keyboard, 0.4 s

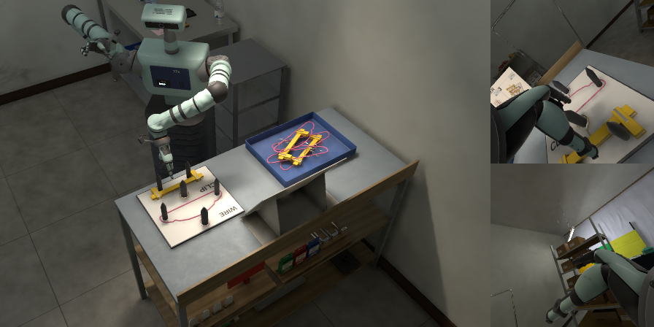R -555 938 1568, 48 6 -88, -74 -51 -44, 81, tips 13 -10 103, 18 89 104, 3 90 105. L -312 1385 1385, -5 100 -3, -56 0 83, 59, tips 13 10 103, 12 -87 105, 5 -36 62. Base. Camera 2349, 1 69 72, 100 -2 0

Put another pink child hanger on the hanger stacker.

L> d19 w3 x13 thumb 0 -11 -2 index 0 11 -3
